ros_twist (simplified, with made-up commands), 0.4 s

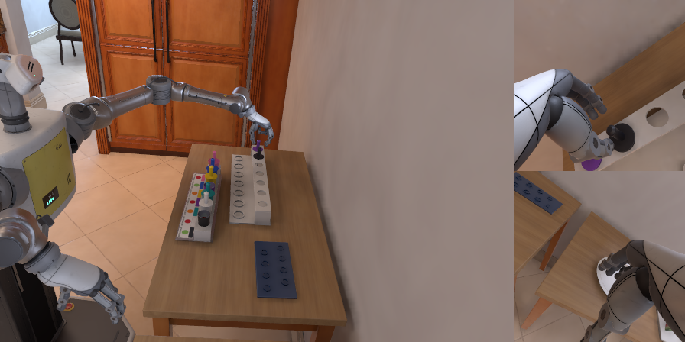R 407 -387 226, 0 0 -100, 100 0 0, 104, tips 9 -10 133, 25 112 135, 7 113 135, -11 113 131. L 724 635 146, 0 0 -100, -100 -10 0, 40, tips 14 -23 134, 26 -79 136, 7 -79 135, -11 -43 71. Base. Camera 728 -885 908, 0 86 -52, 99 6 10

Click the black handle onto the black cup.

right_twist: {linear: {x: -0.001, y: 0.000, z: 0.000}, angular: {x: 0.00, y: 0.00, z: 0.00}}
right_gripper: {position: 0.104}
right_thumb: {thumb_x: 0.000, thumb_y: 0.000, thumb_z: 0.000}
right_index: {index_x: 0.000, index_y: 0.000, index_z: 0.000}
right_middle: {middle_x: 0.000, middle_y: 0.000, middle_z: 0.000}
right_ring: {ring_x: 0.000, ring_y: 0.000, ring_z: 0.000}
left_twist: {linear: {x: 0.000, y: -0.002, z: -0.030}, angular: {x: 0.00, y: 0.00, z: 0.00}}
left_gripper: {position: 0.033}
left_thumb: {thumb_x: 0.000, thumb_y: -0.008, thumb_z: 0.000}
left_index: {index_x: 0.000, index_y: 0.014, index_z: -0.003}
left_middle: {middle_x: 0.000, middle_y: 0.011, middle_z: 0.000}
left_ring: {ring_x: 0.000, ring_y: 0.000, ring_z: 0.000}
cmd_vel: {linear: {x: 0.000, y: 0.000}, angular: {z: 0.000}}
